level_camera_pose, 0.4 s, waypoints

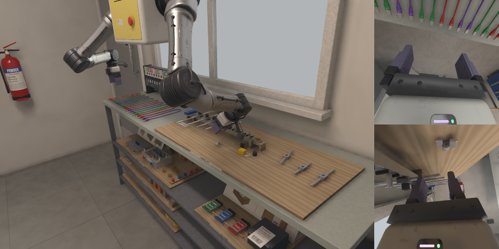R 117 455 1037, -42 76 49, -77 -2 -63, 46. L -501 347 1653, 0 100 0, 61 0 -79, 94. Base. Camera 1337, -2 38 92, 100 6 0
R529614509458576549423498437046 L375587663500600500561500421094 B500500500

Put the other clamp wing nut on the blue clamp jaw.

R533618495450567555427500432046
